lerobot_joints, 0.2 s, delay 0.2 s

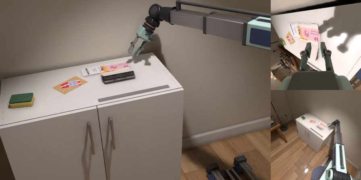R joints 64 86 169 174 34 -72 20, 537 -721 73, 59 0 -81, -81 0 -59, 30. Torso joints 617. Base. Camera 944 721 770, -23 -82 -53, -95 30 -5
{"j1.pos": 63.9, "j2.pos": 86.4, "j3.pos": 169.4, "j4.pos": 174.4, "j5.pos": 33.6, "j6.pos": -71.8, "j7.pos": 19.8, "grip.pos": 31, "t1.pos": 617.5, "forward.pos": 0.0, "left.pos": 0.0, "turn_left.pos": 0.0}

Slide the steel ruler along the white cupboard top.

{"j1.pos": 63.2, "j2.pos": 87.4, "j3.pos": 161.8, "j4.pos": 166.7, "j5.pos": 33.6, "j6.pos": -72.5, "j7.pos": 24.2, "grip.pos": 0, "t1.pos": 617.5, "forward.pos": 0.0, "left.pos": -0.2, "turn_left.pos": 0.0}
